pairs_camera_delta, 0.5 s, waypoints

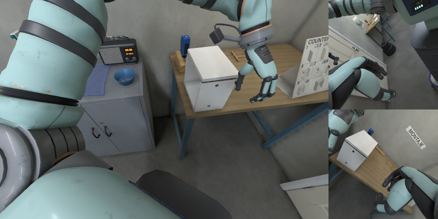R 402 -45 248, 3 61 79, 6 -79 61, 9, tips 14 24 90, 15 55 91, 5 37 62. L 220 -45 342, 2 62 78, -52 -66 54, 36, tips 12 -15 105, 17 -64 105, 3 -63 106. Base. Head 29 50. Camera 563, -3 -61 -79

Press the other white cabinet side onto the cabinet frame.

R: position x=+0 y=-1 z=+1 rotation rx=-0.1 ry=+0.1 rz=-0.1 grip=-1 thumb thumb_x=+0 thumb_y=+0 thumb_z=+0 middle middle_x=+0 middle_y=+0 middle_z=+0 | L: position x=+0 y=-1 z=+1 rotation rx=-0.1 ry=+0.0 rz=+0.0 thumb thumb_x=+0 thumb_y=+0 thumb_z=+0 middle middle_x=+0 middle_y=-1 middle_z=-1 | base forward=+85 left=-78 turn_left=+17.6 | head pan=+0.1 tilt=-0.1
